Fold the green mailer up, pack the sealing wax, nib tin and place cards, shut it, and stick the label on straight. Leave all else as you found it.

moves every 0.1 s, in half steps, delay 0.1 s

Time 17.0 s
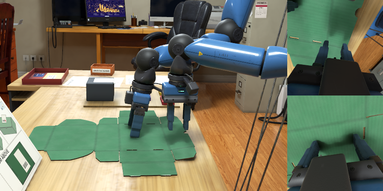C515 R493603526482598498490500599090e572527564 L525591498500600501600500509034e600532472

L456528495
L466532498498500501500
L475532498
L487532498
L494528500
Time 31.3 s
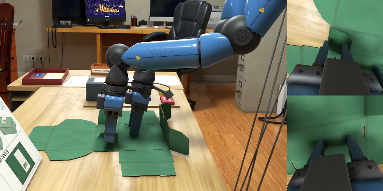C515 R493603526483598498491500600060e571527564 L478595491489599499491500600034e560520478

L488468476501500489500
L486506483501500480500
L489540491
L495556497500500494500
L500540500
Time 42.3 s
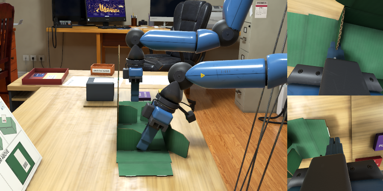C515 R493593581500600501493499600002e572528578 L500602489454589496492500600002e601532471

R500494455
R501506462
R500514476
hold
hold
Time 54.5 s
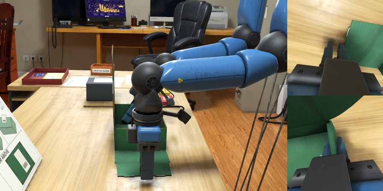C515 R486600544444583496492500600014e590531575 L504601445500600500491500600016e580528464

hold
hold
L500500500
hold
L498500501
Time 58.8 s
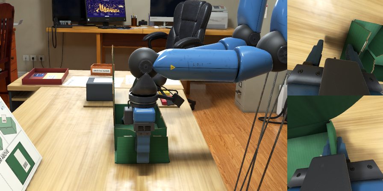C515 R486600544444583496492500600014e590531575 L501596460500600500492500600059e580529468

L498534494
L497520505
L496508514
L496502511
hold
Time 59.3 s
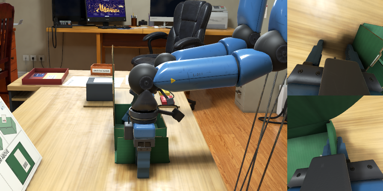C515 R486600544444583496492500600014e590531575 L501604458500600500492500600058e579528467

L497502505
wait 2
L497498505
L497492508
L496484511
L496478511
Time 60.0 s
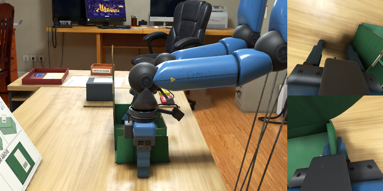C515 R486600544444583496492500600014e590531575 L501603459500600500492500600058e579528468

L497470515
L496466520
L495466525
L495466531
L494468539
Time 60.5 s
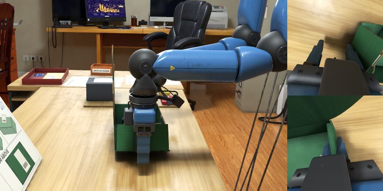C515 R486600544444583496492500600014e590531575 L501595461500600499492501600058e580529468

L494474542
L494480542
L494484542
L494490539
L495494531
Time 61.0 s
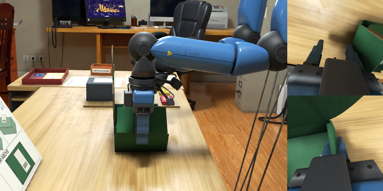C515 R486600544444583496492500600014e590531575 L500586470499600500492500600059e580529470

L496488522
L496480517
L491484529498500513500
L485498547498500528500
L480516554497500537500
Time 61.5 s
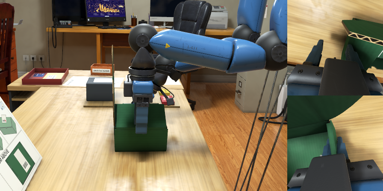C515 R486600544444583496492500600014e590531575 L499582477496600500492500600059e581529472

L475526548497500537500
L473532534497500537500
L472536516497500537500
L471540504497500537500
L470540496496500535500
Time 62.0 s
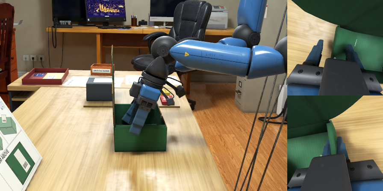C515 R486600544444583496492500600014e590531575 L494588488462593497492500600059e594531473

L482530494496500522500
L490514495
hold
hold
L493510498500498506460
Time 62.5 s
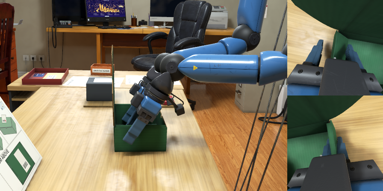C515 R486600544444583496492500600014e590531575 L490594488447585496492500600060e598532472

L492518499499500511460
L494522500499500508460
L497522500
L497516497499500498460
L498508494499500498470
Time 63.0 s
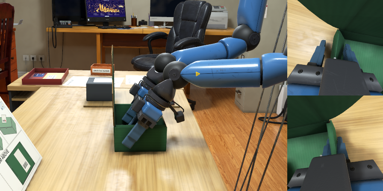C515 R486600544444583496492500600014e590531575 L489597488442581496492499600040e598532472

L498500494
L496496495
hold
L496500495497500500500
L497512497
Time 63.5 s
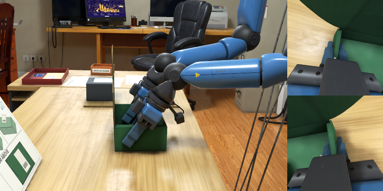C515 R486600544444583495492500600014e590531575 L489598488443582496492499600014e598532472

L497524497
L497534497
L497544497
L499542498
hold
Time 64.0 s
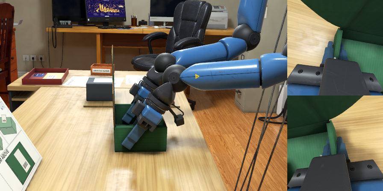C515 R486600544444583495492500600014e589531575 L489600488443582495491500600014e597531472

L496524498
L496518498
L496516498
hold
hold
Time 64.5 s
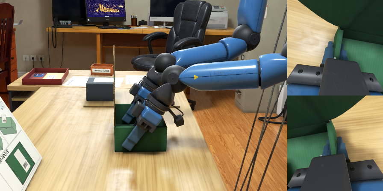C515 R486600544444583495492500600014e590531575 L490600488444583495492500600013e597532472

R496502501500500500500 L496502501500500500500
hold
R494502500
hold
hold
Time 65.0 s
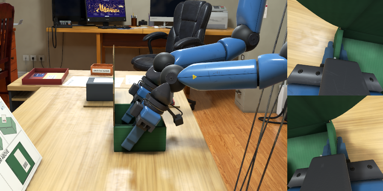C515 R486600544445583496492500600014e590532575 L489600488445583495492500600013e597532472

R500500500500500500500 L500500500500500500500
hold
hold
hold
hold
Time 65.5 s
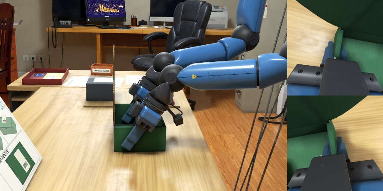C515 R486600544445584495492500600014e590531575 L489600488445584496492500600013e597532472

R500500500500500500540 L500500500500500500540
R500500500500500500540 L500500500500500500540
R500500500500500500540 L500500500498500501540
R500500500500500500540 L500500500498500501540
R500500500501500502540 L500502500500500500539
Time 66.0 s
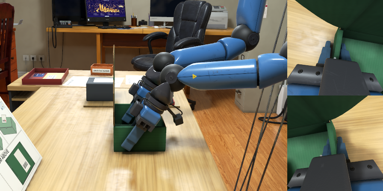C515 R486600544446584495492500600018e590531575 L489600488445583495492500600032e597531472

R500502500501500502540
R500502500500500500532
hold
hold
hold
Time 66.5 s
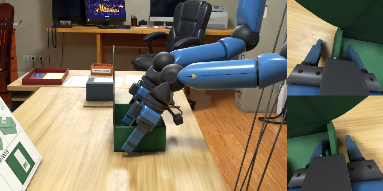C515 R486600544445584496492500600058e590531575 L489600488445584496492500600064e597531472

hold
hold
R500500500
R504472499500500506500 L503480500500500506500
R511432501499502508500 L507450499
R518404506498504504500 L511426498
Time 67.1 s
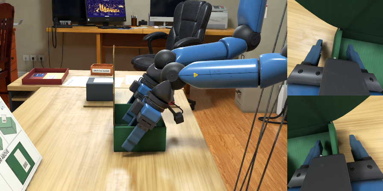C515 R486596544444582496492500600071e591532576 L490597488444583495492500600064e598532472

R520394511500506500500 L513416500500500503500
R525422532497520497500 L513422497491512505500
R530468556495538494500 L512432492480528507500
R533496569495548494500 L512450487469542511500
R536504572495552494500 L510468484462552514500
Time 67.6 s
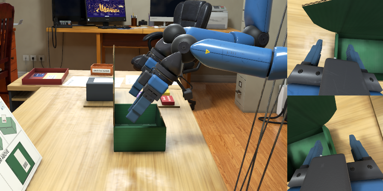C515 R493577553445583505513503599071e599532579 L493576486439579496506510599064e605532470

R539504572493552492500 L511478482461554516500
R539504572495550491500 L514480483461554516500
R539506569496550493500 L515482484459556514500
R539508569495550494500 L515484484458556515500
R539510569493550492500 L514488485459556517500
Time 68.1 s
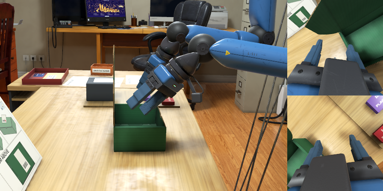C515 R504578573458588524558506581071e605531580 L497570482428569503549548573064e617531468

R539512569495550491500 L514490485461556516500
R539514569496550493500 L514492485459556514500
R539514567495550494500 L515494484458556515500
R539516567493550492500 L517496486458556515500
R541518565495550491500 L518496487459556514500
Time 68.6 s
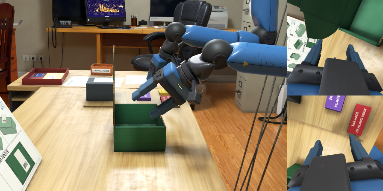C515 R515582592478592533589505545071e607531579 L501568478424562518565575516064e625529471

R541518565496548493500 L518498487459556514500
R539518564495548494500 L517498486459556514500
R528512545496534495500 L511498491472540511500
R510504518 L505498496488516505500
R500500503502502499500
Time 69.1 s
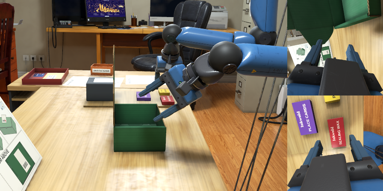C515 R524586607497594534600501507071e606531577 L505567475428561532551578465064e625529476

hold
hold
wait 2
R503498500 L503500500
R504498502
R501500502
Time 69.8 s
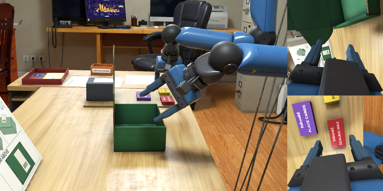C515 R524586607497594534600500507071e605531577 L505567475428562531551578465064e625529476

hold
hold
R502534514500502500500
R504566526500504500500
R502566524
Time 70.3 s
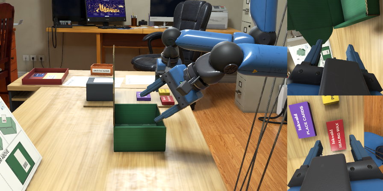C515 R525591609498594534600500506071e605531577 L505567475428562531551578465064e625529476

R500548518
R501526510
hold
hold
hold
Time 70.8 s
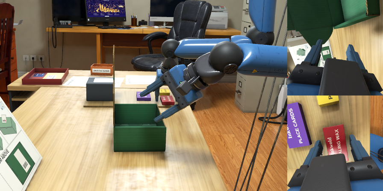C515 R525600612498594534600500505071e603532577 L505567475428562531551578465064e625529476

R500500500500500500466
hold
hold
hold
hold
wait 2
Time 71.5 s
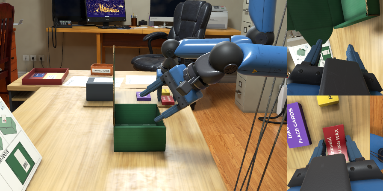C515 R525600612498594534600500505050e604532577 L505567475428562531551578465064e625529476

hold
R499492498
R496452493500496500500
R494414481500490500500
R488426450500474500500
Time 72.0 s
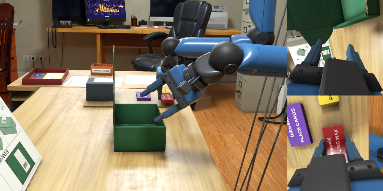C515 R525596612497594534600500507049e604532577 L505567475428562531551578465064e625529476

R480460419499460498500
R473476404500452500500
R470480401500450500500
R472482403499450498500
R473482402497450500500
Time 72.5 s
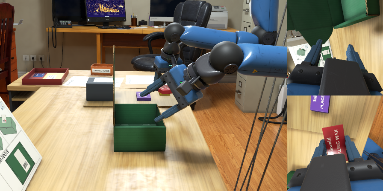C515 R519583591486594532591500542049e607531579 L505567475428562531551578465064e625529476

R472484400498450501500
R470484399498450501500
R471484396499450498500
R471486393499450498500
R473490389500450500500
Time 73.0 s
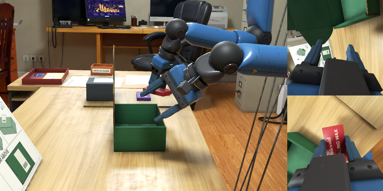C515 R511579563473594522562500578049e601532579 L505567475428562531551578465064e625529476

R472492384498450501500
R469494381497454500500
R469498381499456498500
R470500383500458500500
R470504383498460501500
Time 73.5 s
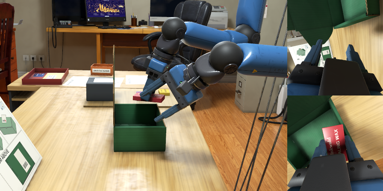C515 R503577532467594508522500597049e588531572 L505567475428562531551578465064e625529476

R473514389497464500500
R476530402499468498500
R483566441500480500500
R490596479
R496592498
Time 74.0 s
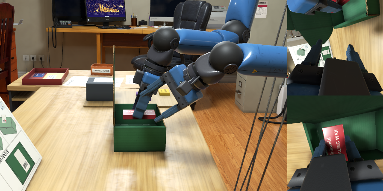C515 R496585506466594498493499600049e576527560 L505567474428562531551578465064e625529476

R498570501
R501540502
hold
hold
hold
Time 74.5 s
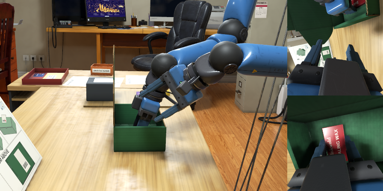C515 R496601506466594498492500600049e574527558 L505567475428562531551578465064e625529476

R500500500500500500517
hold
hold
hold
hold
hold
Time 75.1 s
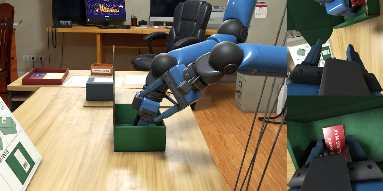C515 R495601506466594498492500600066e574527558 L505567475428562531551578465064e625529476

R503472500
R510426502
R516398510500502500500
R518398524500508500500
R518424551500518500500
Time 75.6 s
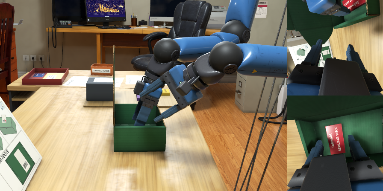C515 R497588507466594497493500600066e578528561 L505567475428562531551578465064e625529476

R519466589500530500500
R520496615502538499500
R521504622502540499500
R521504622500542500500
R521504622500542500500
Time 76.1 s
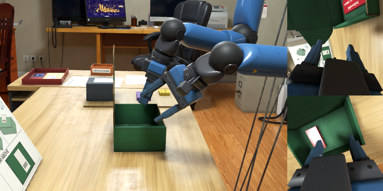C515 R503578530466594506520500598066e588531572 L505567475428562531551578465064e625529476

R522506621502542499500
R522508621502542499500
R522508621503542500500
R522510621503540500500
R521512619502540499500
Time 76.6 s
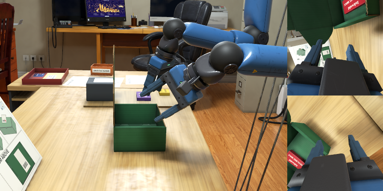C515 R508579563472594518556501583066e600532579 L505567475428562531551578465064e625529476

R523512618500542500500
R524512619503542500500
R524510619503540500500
R524510619503540500500
R524512619502542499500
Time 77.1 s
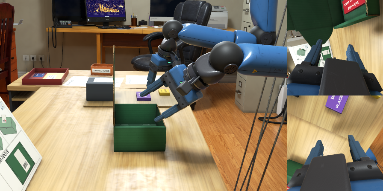C515 R515582596480594527583501556066e606531578 L505567475428562531551578465064e625529476

R524512619502542499500
R523512618503542500500
R523512618503542500500
R524510617502540499500
R520508591500530500500
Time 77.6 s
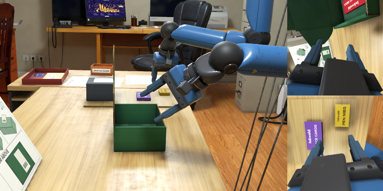C515 R521585628493594533598500520066e599532577 L505567475428562531551578465064e625529476

R510504545500516500500
hold
hold
hold
hold
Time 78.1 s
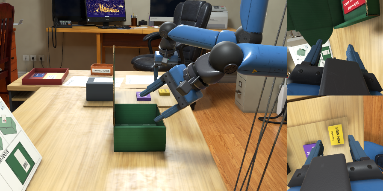C515 R523586640498594533600500506066e594532580 L505567475428562531551578465064e625529476

R499536511
R499568520
R500566521500502500500
R499548517
R499526508
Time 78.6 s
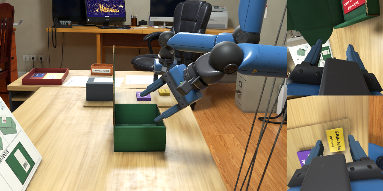C515 R523597643498594534600500506066e592532581 L505567475428562531551578465064e625529476

hold
hold
hold
hold
R500500500500500500466
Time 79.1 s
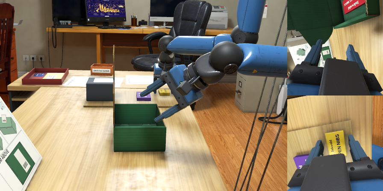C515 R523600644498594534600500505066e591531582 L505567475428562531551578465064e625529476

hold
hold
hold
hold
hold
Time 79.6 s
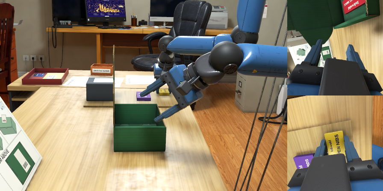C515 R523600644498594534600500505044e591531582 L505567475428562531551578465064e625529476

R499474496500498500500
R497428484500494500500
R490418455500484500500
R485448415500472500500
R478474389502464499500
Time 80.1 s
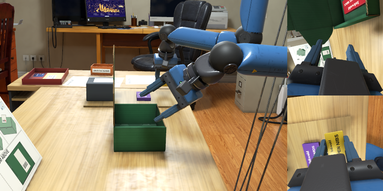C515 R521587637495594534599501514044e594532580 L505567475428562531551578465064e625529476

R476484381500460500500
R476488381498458501500
R476488381497458500500
R476488381499460498500
R476488381499460498500
